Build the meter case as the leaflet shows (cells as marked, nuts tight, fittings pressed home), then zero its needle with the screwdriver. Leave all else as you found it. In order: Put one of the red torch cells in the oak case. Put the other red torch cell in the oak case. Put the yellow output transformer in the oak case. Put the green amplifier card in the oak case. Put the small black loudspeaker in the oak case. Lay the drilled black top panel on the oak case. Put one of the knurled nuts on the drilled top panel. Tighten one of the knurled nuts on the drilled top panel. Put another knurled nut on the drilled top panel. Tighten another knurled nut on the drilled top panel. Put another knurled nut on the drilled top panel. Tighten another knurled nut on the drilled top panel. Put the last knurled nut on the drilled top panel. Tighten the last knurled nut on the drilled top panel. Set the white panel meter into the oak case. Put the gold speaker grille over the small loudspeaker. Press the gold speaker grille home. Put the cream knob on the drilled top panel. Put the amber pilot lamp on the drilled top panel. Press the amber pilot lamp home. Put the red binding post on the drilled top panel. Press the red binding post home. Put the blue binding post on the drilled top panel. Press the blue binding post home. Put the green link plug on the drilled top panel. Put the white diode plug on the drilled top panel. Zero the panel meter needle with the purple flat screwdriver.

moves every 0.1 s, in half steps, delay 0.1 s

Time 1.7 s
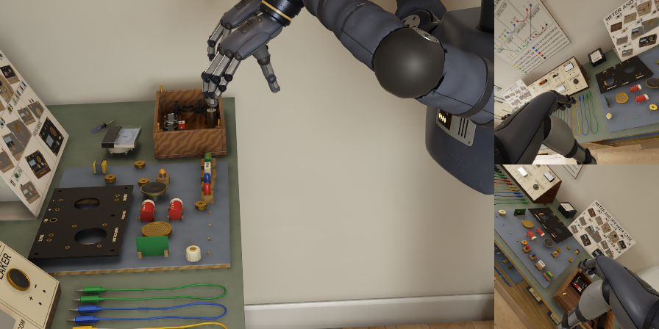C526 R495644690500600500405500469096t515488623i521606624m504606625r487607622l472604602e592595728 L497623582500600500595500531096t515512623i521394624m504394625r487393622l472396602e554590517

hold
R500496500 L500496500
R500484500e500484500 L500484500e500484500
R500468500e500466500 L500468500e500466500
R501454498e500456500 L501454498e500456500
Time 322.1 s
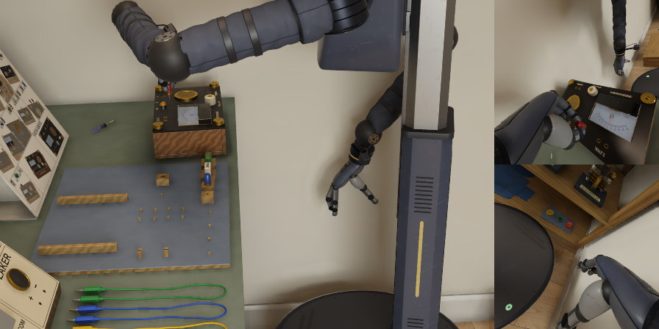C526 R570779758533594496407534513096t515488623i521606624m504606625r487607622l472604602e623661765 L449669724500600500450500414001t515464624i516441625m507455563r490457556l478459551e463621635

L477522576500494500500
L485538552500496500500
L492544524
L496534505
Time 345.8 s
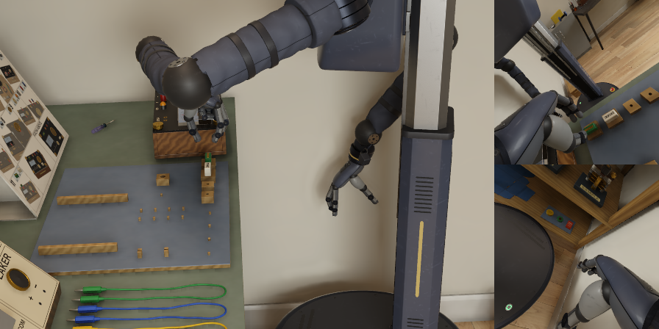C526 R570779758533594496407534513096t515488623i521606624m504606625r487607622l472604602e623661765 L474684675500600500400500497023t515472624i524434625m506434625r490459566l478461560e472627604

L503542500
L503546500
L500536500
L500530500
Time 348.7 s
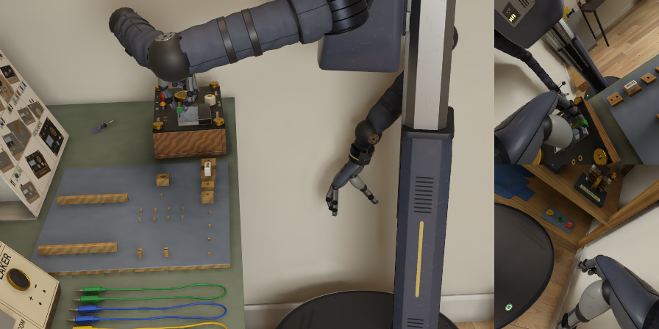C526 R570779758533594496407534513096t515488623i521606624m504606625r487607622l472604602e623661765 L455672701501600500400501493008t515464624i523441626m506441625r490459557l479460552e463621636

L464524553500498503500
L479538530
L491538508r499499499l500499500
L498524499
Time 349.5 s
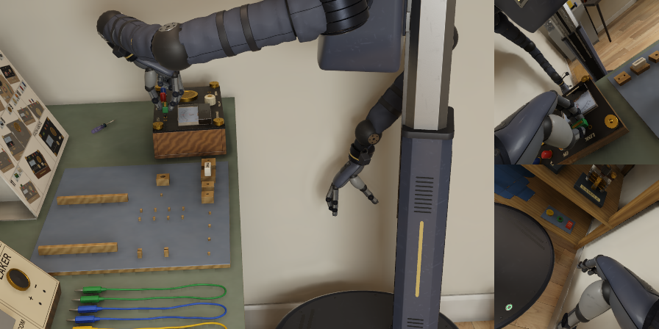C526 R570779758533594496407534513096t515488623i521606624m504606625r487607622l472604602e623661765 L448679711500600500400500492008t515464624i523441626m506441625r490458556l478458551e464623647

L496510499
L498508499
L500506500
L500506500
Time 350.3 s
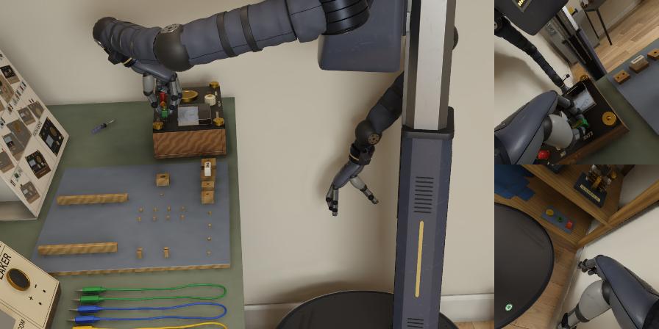C526 R570779758533594496407534513096t515488623i521606624m504606625r487607622l472604602e623661765 L448681711504600501400504494008t515464624i523441626m506441625r490458556l478458551e464625650

L500516500
L500522500
L500524500
L500526500
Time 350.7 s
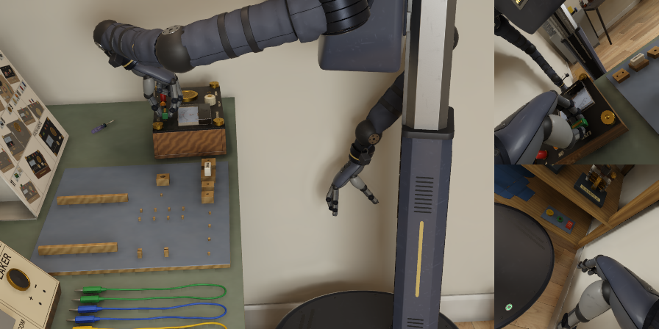C526 R570779758533594496407533513096t515488623i521606624m504606625r487607622l472604602e623661765 L448683711504600501400504494008t515464624i523441626m506441625r490458556l478458551e465625650

L500528500
L500524500
L500522500
hold
hold
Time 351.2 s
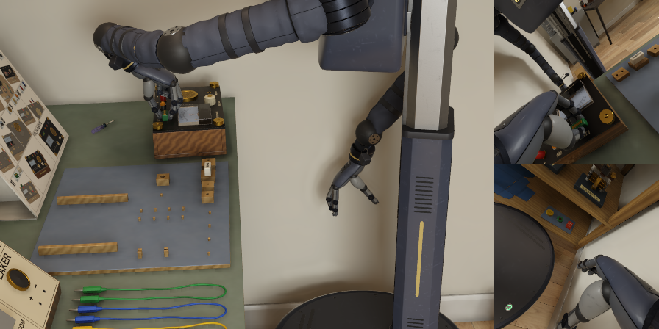C526 R570779758533594496407533513096t515488623i521606624m504606625r487607622l472604602e623661765 L448684711505600502400505494008t515464624i523441625m506442625r490458556l478458551e465626651

L500514500
L500508500
L500500500
L500496500e497490498
L500494500
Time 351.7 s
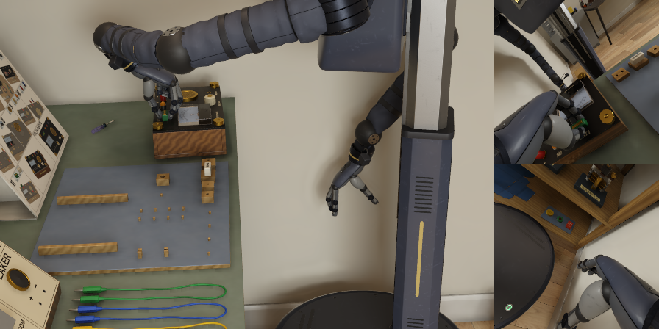C526 R570779758533594496407533513096t515488623i521606624m504606625r487607622l472604602e623661765 L448684711505600501400505494008t515464624i523441626m506441625r490458556l478458551e465626650

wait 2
Lt501485494i499508497m499508496
Lt500501500i500501500m500501500
Lt500502500i500498500m500499500
Lt500502500i500497500m500497500
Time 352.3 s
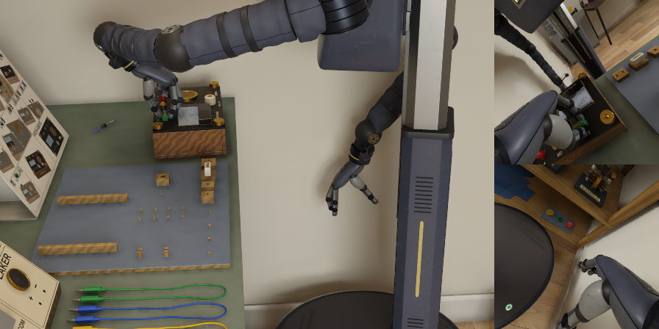C526 R570779758533594496407534513096t515488623i521606624m504606625r487607622l472604602e623661765 L448684711504600501400504494011t515466624i524440626m506440626r490458556l478458551e465625650

Lt500503500i500496500m500496500
hold
Lm500498500r500501501l500501501
Lr501503503l500500503
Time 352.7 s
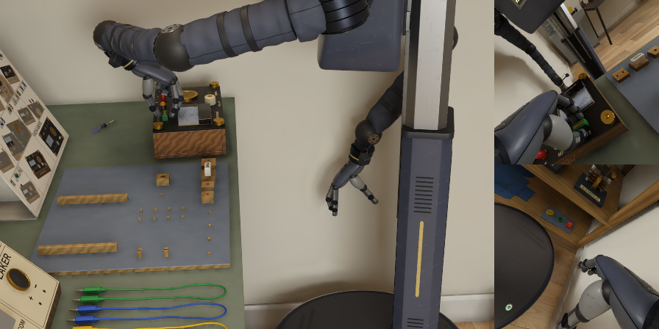C526 R570779758533594496407534513096t515488623i521606624m504606625r487607622l472604602e623661765 L448683711504600501400504494018t515469624i524436626m506436626r490458556l478458551e465625650

Li500500499m500500499r500502506l500501503
Ll501502506
L500492500r500500503
L500476500r500500502l500500503
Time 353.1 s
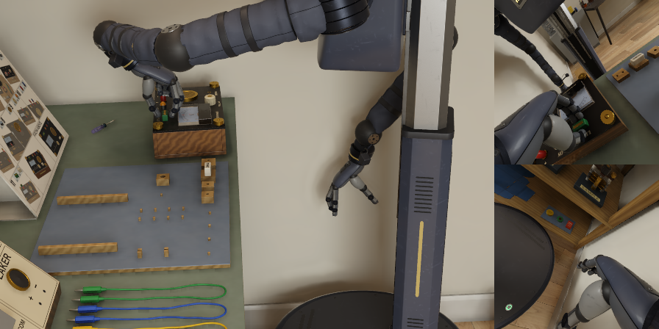C526 R570779758533594496407534513096t515488623i521606624m504606625r487607622l472604602e623661765 L448683711504600501400504494018t515469624i524436625m506436625r490460562l478461557e464625650

L500464500r500500502l500500502
L500460500r500500502
L500470500r500500502
L500484500i500501500r500500502l501500501
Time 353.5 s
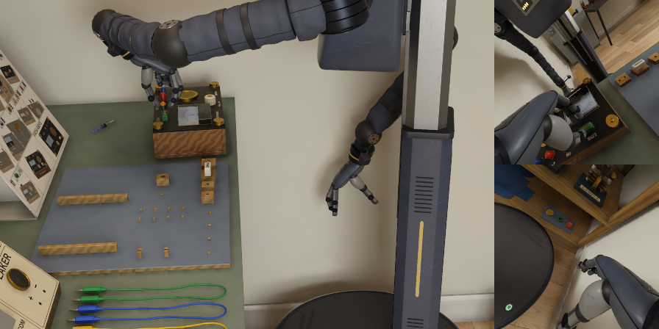C526 R570779758533594496407534513096t515488623i521606624m504606625r487607622l472604602e623661765 L448676711504600501400504494018t515469624i524436625m506436625r490460564l478461559e464622649

hold
hold
hold
B500500495
B500500482
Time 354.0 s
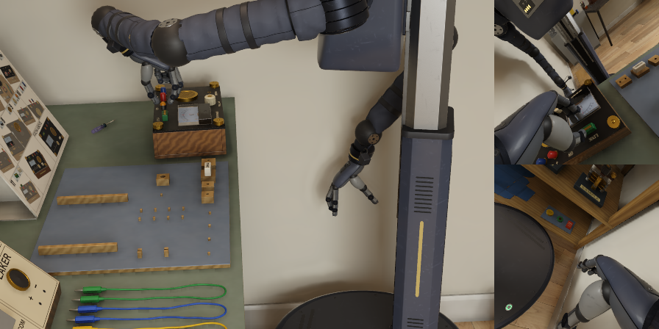C526 R570779758533594496407534513096t515488623i521606624m504606625r487607622l472604602e623661765 L448675711504600501400504494018t515469624i524437625m506436625r490460566l479461559e463621649

B500500463
B500500448
R502500501 L502500504 B500500443
B500500448
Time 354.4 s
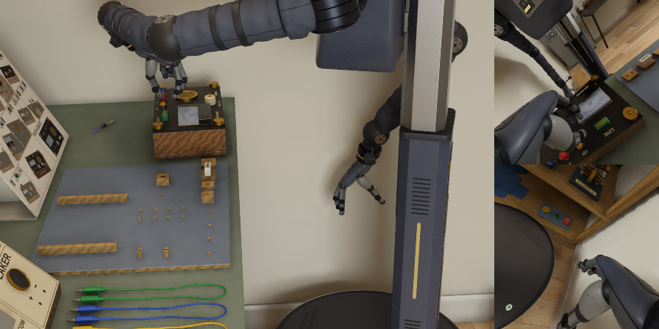C526 R578779758533594492409534524096t515488623i521606624m504606625r487607622l472604602e633661757 L451675725504600501400504505018t515469624i524437625m506436625r490460566l479461559e459621664

B500500461
B500500480
L498500496
R498500499 L498500496
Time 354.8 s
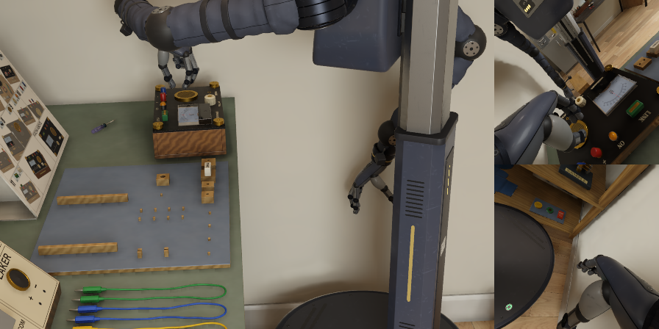C526 R584779757531594489412533533096t515488623i521606624m504606625r487607622l472604602e638661752 L455675737504600500401504515018t515469624i524437625m506436625r490460566l479461559e457621673

hold
hold
hold
L509502469500498500500t500503500i500497500m500498500
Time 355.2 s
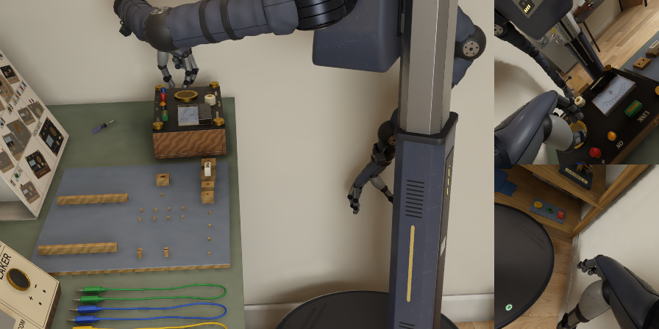C526 R584779757532594489412534532096t515488623i521606624m504606625r487607622l472604602e637661752 L455675737504600500401504515018t515469624i524437625m506436625r490460566l479461559e457621673

L516504434500496500500
L521506408500494503500
L526506398500492503500
L528506395500492500500e494506381
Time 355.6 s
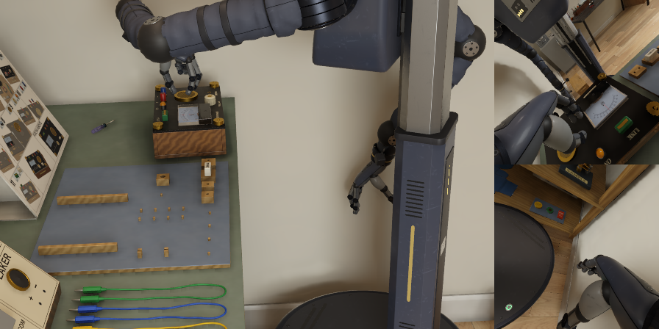C526 R584779757532594489412534532096t515488623i521606624m504606625r487607622l472604602e637661753 L459676722502600500401502511023t515472624i524434625m506434625r490460566l479461559e454625651

L528508395498494499500e503502386
L528508395498494499500e512498387
L528508395500492500500
L527508394499492502500
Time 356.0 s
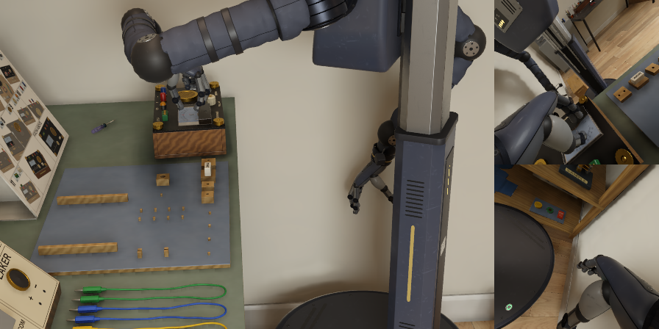C526 R584779757532594489412534532096t515488623i521606624m504606625r487607622l472604602e637661753 L464677703502600500400502507023t515472624i524434625m506434625r490460566l479461559e455625632

L527508394499492502500
L527506397500494500500
L528506400500494500500
L524506404498494499500
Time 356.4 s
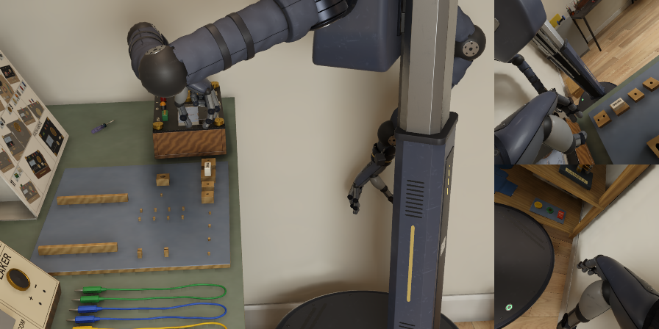C526 R584779757532594489412534532096t515488623i521606624m504606625r487607622l472604602e637661753 L470679680500600501400500501023t515472624i524434625m506434625r490460566l479461559e462623608

L521508415497494500500
L517516440499496502500
L510522465500498500500
L504516485
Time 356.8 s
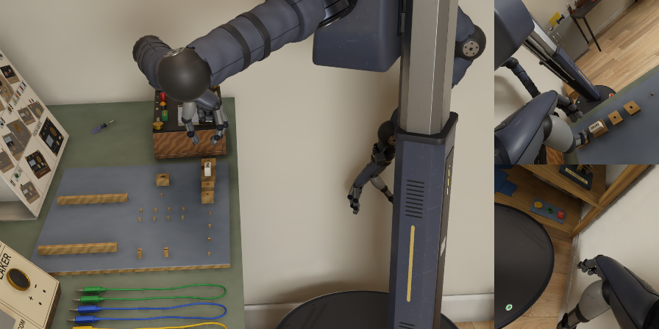C526 R584779757532594489412533532096t515488623i521606624m504606625r487607622l472604602e637661753 L475682661499600500400499497023t515472624i524434625m506434625r490460566l479461559e473618591

hold
hold
hold
L499522502
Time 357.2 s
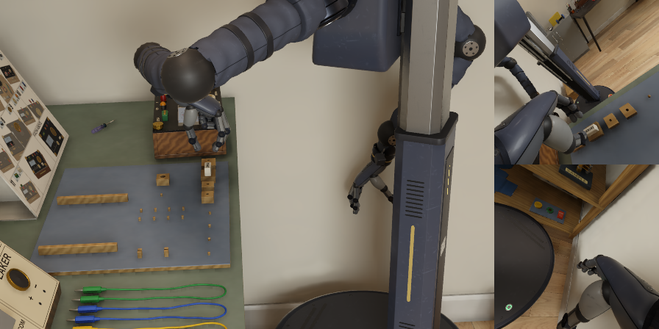C526 R584779757532594489412534532096t515488623i521606624m504606625r487607622l472604602e637661753 L475683660500600500400500497023t515472624i524434625m506434625r490460566l479461559e473618591

L499544502
L499546502498498499500e493512512
L499538502
L499532502
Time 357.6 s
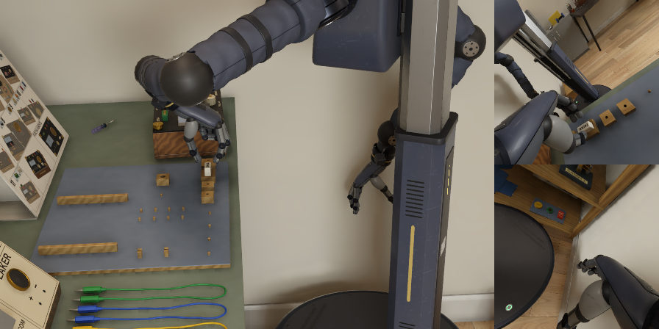C526 R584779757532594489412534532096t515488623i521606624m504606625r487607622l472604602e637661752 L475691660501600499400501496023t515472624i524434625m506434625r490460566l479461559e473621592

L501528498
L501516498
hold
hold
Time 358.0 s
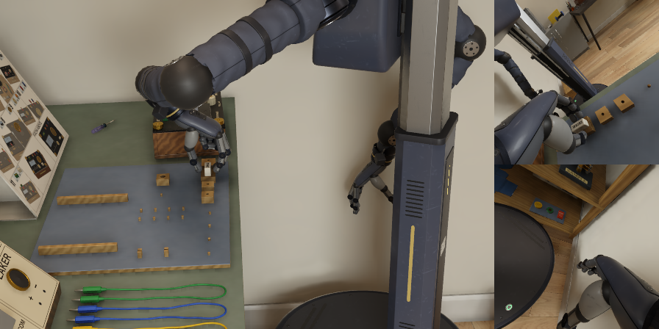C526 R584779757532594489412534532096t515488623i521606624m504606625r487607622l472604602e637661753 L475696660500600500400500496023t515472624i524434625m506434625r490460566l479461559e472623593

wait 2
Lt500495500i500504500m500505500
hold
Lm500505500
Lt500496500i500504500m500505500
Li500504500m500505500
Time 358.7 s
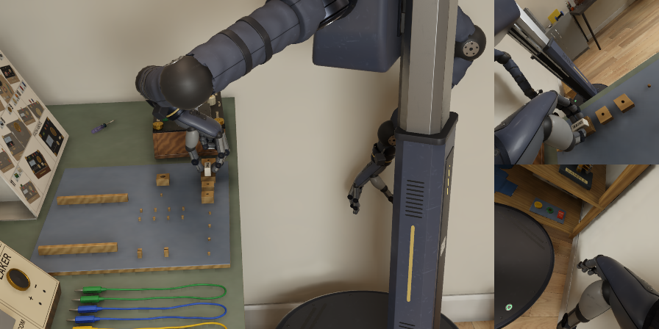C526 R584779757532594489412534532096t515488623i521606624m504606625r487607622l472604602e637661753 L475696660500600500400500496015t515468624i524438625m506439625r490460566l479461559e472623593

Lt500497500i500504500m500505500
Lt500499500i500499500m500501499
Lt501488496i499504498m500506497r500500499l500500499
Lt502477491i498510496m499511494r500500497l500500497
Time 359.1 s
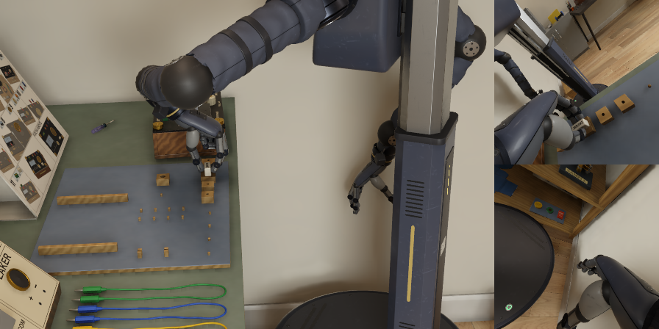C526 R584779757532594489412533532096t515488623i521606624m504606625r487607622l472604602e637661753 L475696660500600500400500496012t515468625i524440625m506442626r490460566l479461559e472623593

Lt503470486i498514494m499515492
L499484502t503472487r500500497
L500456503i498514495r500500497l501499498
L500434513t503473488m498516492l501499498
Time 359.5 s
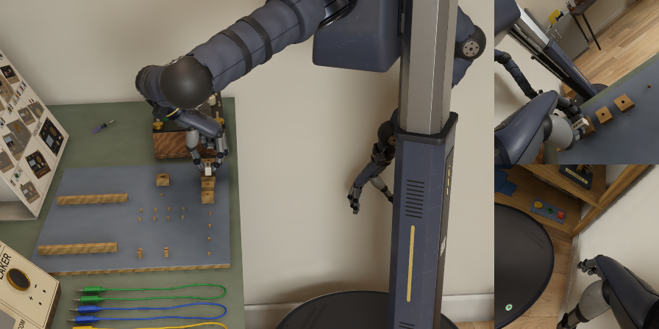C526 R584779757532594489412534532096t515488623i521606624m504606625r487607622l472604602e637661753 L475695660500600500400500496008t516464623i524441625m507442625r490460563l479461557e472622593

L500424526r500500497l501499498
L499432550r500499497l500500498
L498448577
L497464594500498500500r500499498l500500498e451510576
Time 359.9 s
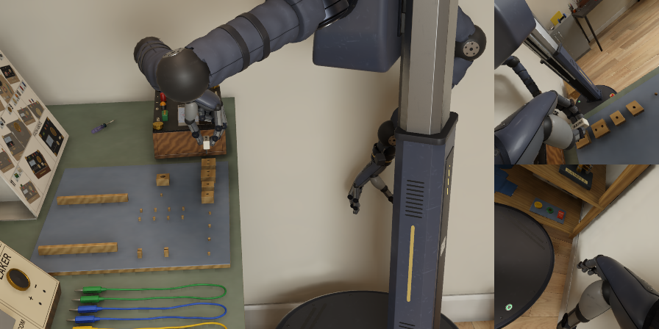C526 R584779757532594489412533532096t515488623i521606624m504606625r487607622l472604602e637661753 L475679668500600500400500496008t516464624i524441625m507442625r490460559l479460554e467620599

L497478602e452510584
L497488604e456514595
L499490606r500499499l500499498
L499490606502498501500
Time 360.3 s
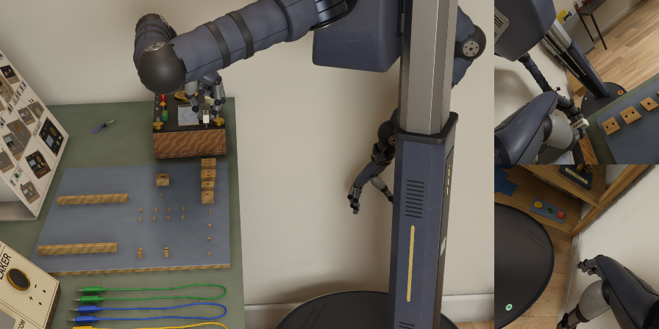C526 R584779757532594489412534532096t515488623i521606624m504606625r487607622l472604602e637661753 L474674687500600499400500495008t516464624i524441625m507442625r490459558l479460552e460622614

L499488606
L499488606r499499499
L499490606502498501500e487496601
L497490604
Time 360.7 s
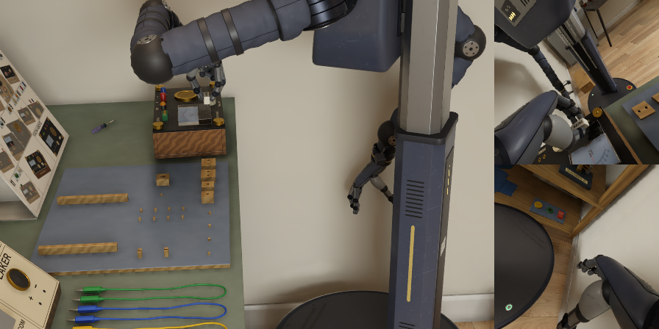C526 R584779757532594489412534532096t515488623i521606624m504606625r487607622l472604602e637661752 L474672710500600499400500494008t516464624i524441625m507442625r490458557l478459551e454625636

L497488604
L499488606500498500500
L499490606
L499504596502498501500
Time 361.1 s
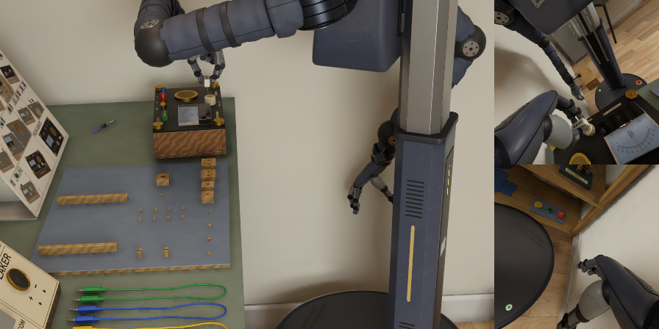C526 R584779757532594489412534532096t515488623i521606624m504606625r487607622l472604602e637661752 L473670733500600499400500493008t516464624i524441625m507442625r489458556l478459551e454623658

L498526577e522498576
L498542552
L499544524
L499534504
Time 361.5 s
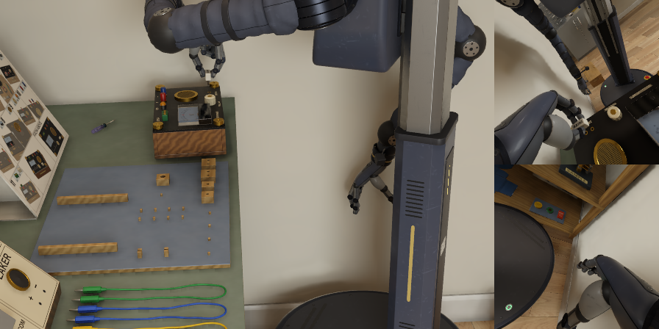C526 R584779757532594489412534532096t515488623i521606624m504606625r487607622l472604602e637661753 L473675751500600499400500492008t516464624i524441625m507442625r489458556l478459551e460625677

hold
L498502499
L500500500
hold
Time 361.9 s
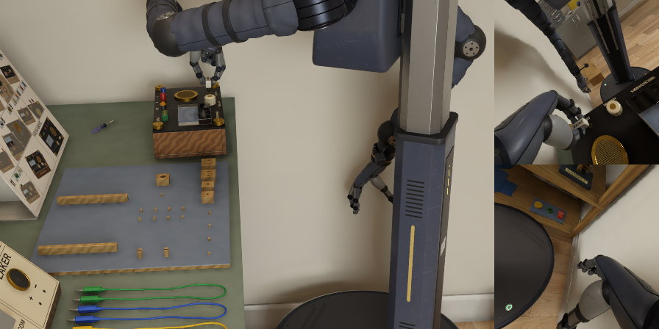C526 R584779757532594489412534532096t515488623i521606624m504606625r487607622l472604602e637661753 L473678751500600500400500492008t516464624i524441625m507442625r489458556l478459551e460625677

L501502498501502498500
L502506497502504494500
L500506497503504492500
L500506500
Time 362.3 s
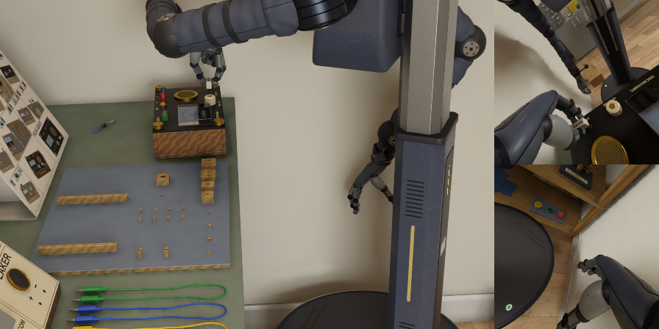C526 R584779757532594489412534532096t515488623i521606624m504606625r487607622l472604602e637661753 L473679751503600501400503494008t516464624i524441625m507442625r489458556l478459551e460626676

L500506500
L501508498
hold
L500502500
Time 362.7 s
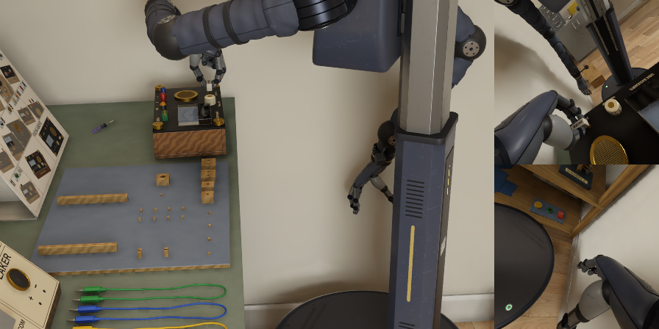C526 R584779757532594489412534532096t515488623i521606624m504606625r487607622l472604602e637661753 L473681751504600501400504495008t515464624i524441625m507442625r489458556l478459551e461627677

hold
hold
L500508500
L500516500
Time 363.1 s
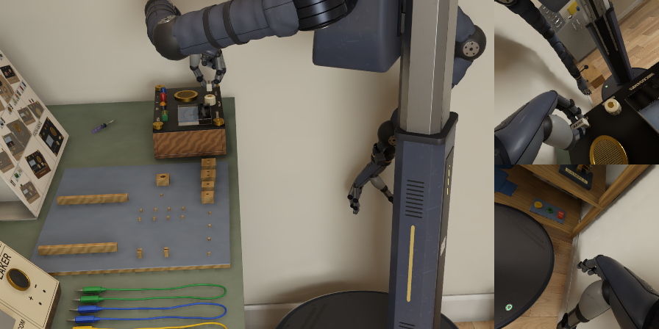C526 R584779757532594489412534532096t515488623i521606624m504606625r487607622l472604602e637661753 L473681751503600501400504495008t515464624i524441625m507442625r489458556l478459551e461627677

L500522500
L500524500
L500526500
L500528500
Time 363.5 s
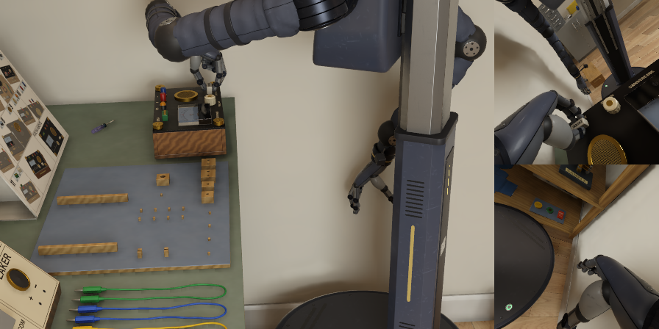C526 R584779757531594489411533532096t515488623i521606624m504606625r487607622l472604602e637661753 L473683751503600502400503495008t515464624i524441625m507442625r489458556l478459551e461629677

L500524500
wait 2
L500514500
L498508499
L500500500
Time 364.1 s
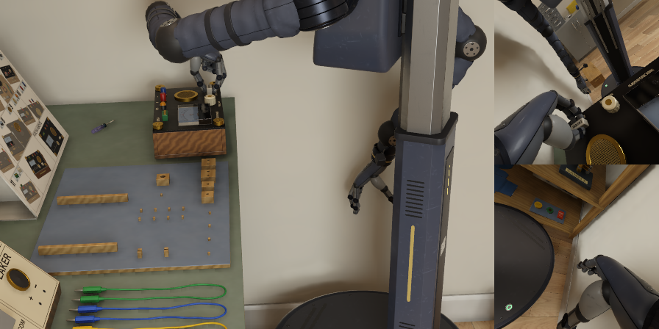C526 R584779757531594489411533532096t515488623i521606624m504606625r487607622l472604602e637661753 L473684751503600502400503495008t515465624i524442625m507442625r489458556l478459551e462629677

L500496500
L500496500
L500496500
hold
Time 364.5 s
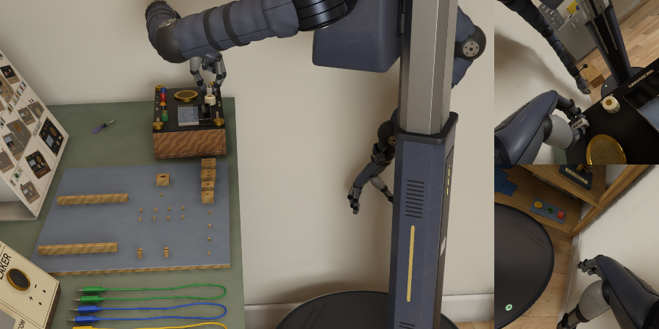C526 R584779757532594489412534532096t515488623i521606624m504606625r487607622l472604602e637661753 L473683751503600501400504495008t515465624i524441625m507442625r489458556l478459551e461629677

L500496500
L500496500500502500500t502478491i498510496m499512494
Lt501493498i499503499m499504498
L500496500500500500500t500501500i500499500m500499500
Lt500502500i500498500m500498500
Lt500503500i500497500m500497500
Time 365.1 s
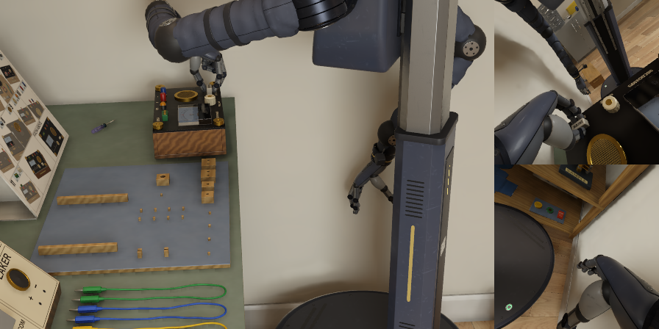C526 R584779757532594489412534532096t515488623i521606624m504606625r487607622l472604602e637661753 L473683751504600501400504495010t516466624i524440625m507441626r489458556l478459551e462629677

hold
hold
Lt500501500m500498500r500500503l500501503
Lr500501504
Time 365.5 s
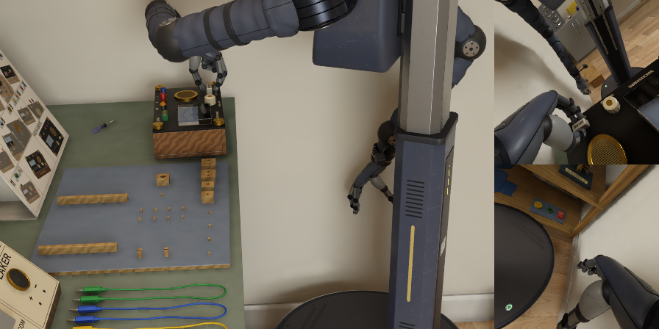C526 R584779757532594489412534532096t515488623i521606624m504606625r487607622l472604602e637661753 L473683751504600501400504495016t515468624i524437625m507438626r489458556l478459551e461629677

Lr501503504l501502506
L500498500r500501505l501501504
L500480500r500500504
L500462500r500500504l500500503e490476497
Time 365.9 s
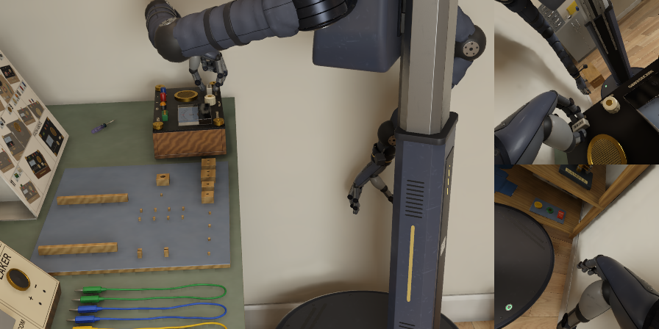C526 R584779757532594489412534532096t515488623i521606624m504606625r487607622l472604602e637661753 L473682751504600501400504495017t515469624i524437625m507436626r490460562l479461556e461629677

L501452498r500500502l500500502
L500454497r500500502
L500472500l501500501
Lr500500501
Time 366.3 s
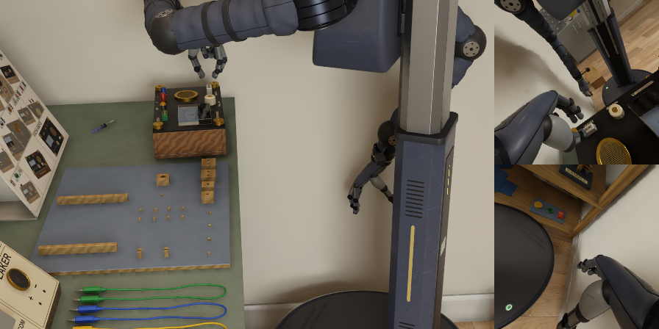C526 R584779757532594489412533532096t515488623i521606624m504606625r487607622l472604602e638661753 L473673751503600501400503495017t515469624i524437625m507436626r490459565l478461559e459624676

hold
L500500500
Lt500501500i500499500
Lt499505502i499493502m499504497
Lt499518503i498479503m498515485
